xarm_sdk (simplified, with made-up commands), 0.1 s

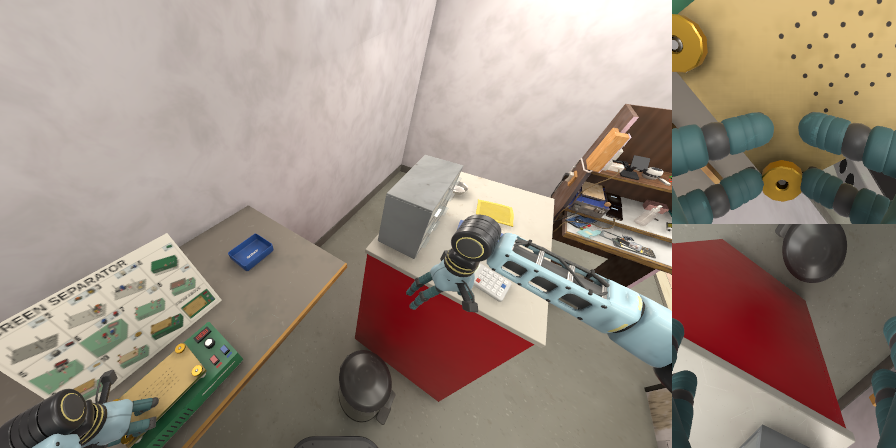R 418 -257 255, 0 0 -100, 0 100 0, 112, tips 19 -66 131, 19 66 131, -19 66 131, -19 -66 131. L 194 456 95, 8 4 -100, 35 -94 -1, 11, tips 19 14 107, 19 -13 106, -19 -19 109, -19 17 109. Base. Head 0 43. Camera 135 -1 775, 73 0 -68, 0 -100 0
right.set_servo_cartesian([418.2, -257.5, 254.9, -180.0, 0.0, -179.9])
right.set_gripper_position(850)
right.move_thumb(18.6, -65.9, 131.1)
right.move_index(18.6, 65.8, 131.2)
right.move_middle(-18.6, 65.8, 131.2)
right.move_ring(-18.6, -65.8, 131.2)
left.set_servo_cartesian([194.5, 456.4, 95.2, -179.7, -5.2, 20.4])
left.set_gripper_position(84)
left.move_thumb(18.6, 14.5, 106.9)
left.move_index(18.6, -12.8, 106.1)
left.move_middle(-18.6, -18.9, 108.7)
left.move_ring(-18.6, 16.6, 109.3)
base.move(0.0, 0.0, 0.0)
head.move(0.0, 43.0)

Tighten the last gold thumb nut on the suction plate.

right.move_thumb(18.6, -65.8, 131.2)
right.move_index(18.6, 65.7, 131.2)
right.move_middle(-18.6, 65.7, 131.2)
right.move_ring(-18.6, -65.7, 131.2)
left.set_servo_cartesian([195.4, 445.4, 94.9, -180.1, -5.3, -12.6])
left.move_thumb(18.6, 14.5, 106.8)
left.move_index(18.6, -12.6, 106.0)
left.move_middle(-18.6, -14.1, 106.0)
left.move_ring(-18.6, 10.9, 106.0)
